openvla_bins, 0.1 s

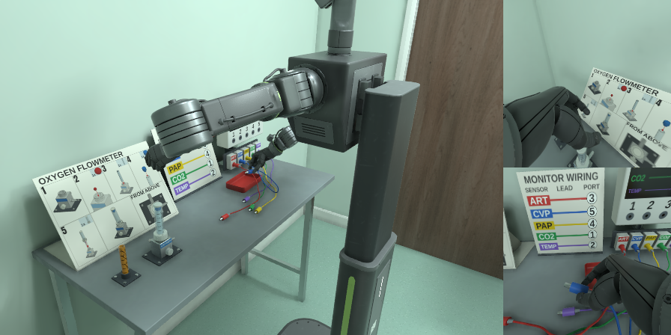R 4 12 1511, -46 88 -13, -58 -19 79, 5, tips 13 27 104, 15 51 105, 5 38 53, -8 34 48, -18 34 43. L -274 -15 1087, -31 47 83, 88 -18 43, 21, tips 13 -16 104, 13 -63 106, 5 -36 62, -8 -34 55, -18 -33 50. Base. Camera 736, 1 -92 -40

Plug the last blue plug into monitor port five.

135 114 143 123 144 134 0 128 128 128 128 128 128 128 128 128 128 128 128 128 128 128 128 128 128 128 128 128 67 128 128 128 128 128 128 128 128 128 128 128 128 128 128 128 128 128 128
